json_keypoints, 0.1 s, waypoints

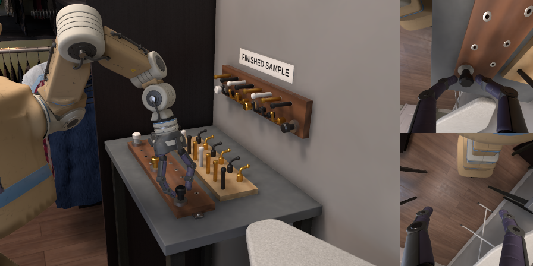R 324 -123 1105, 0 0 -100, 0 100 0, 126, tips 0 -74 146, 0 74 147. L 348 381 920, 30 -4 -95, 17 99 1, 33, tips 0 25 146, 0 -25 146. Base. Camera 919 -323 1423, -55 75 -36, 81 59 1
{"right": {"points": [323.9, -123.0, 1224.9, 323.8, -196.1, 1104.9, 323.7, -50.0, 1104.9], "thumb": [0.0, -74.4, 146.1], "index": [0.0, 73.6, 146.7]}, "left": {"points": [312.4, 385.2, 1034.4, 352.9, 406.9, 920.4, 344.0, 354.2, 919.8], "thumb": [0.0, 25.4, 145.7], "index": [0.0, -24.6, 146.4]}, "base": [0.0, 0.0, 0.000]}

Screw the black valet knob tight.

{"right": {"points": [323.9, -123.1, 1225.0, 323.8, -196.0, 1104.9, 323.7, -49.9, 1105.1]}, "left": {"points": [331.6, 383.1, 1039.2, 355.0, 407.5, 920.8, 345.8, 353.5, 920.6], "index": [0.0, -25.6, 146.3]}, "base": [0.0, 0.1, -0.001]}
